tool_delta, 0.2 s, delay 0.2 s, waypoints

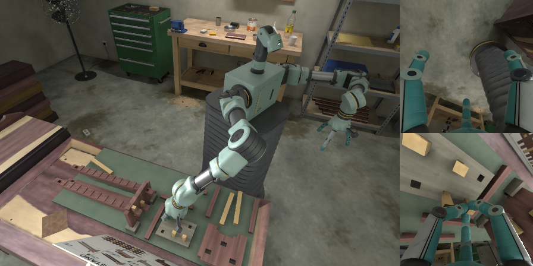R -102 898 463, -29 95 12, -89 -31 33, 4, tips 0 -5 144, 11 5 146, -12 5 146. L 666 740 788, 0 100 0, -72 0 -70, 142, tips 0 82 147, 71 -41 147, -71 -41 147. Base. Camera 969, 2 67 74, 100 -3 0

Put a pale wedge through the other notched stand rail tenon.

R500500500500501501496t500504498i489496494m511495494 L499500500500500500500 B500500500
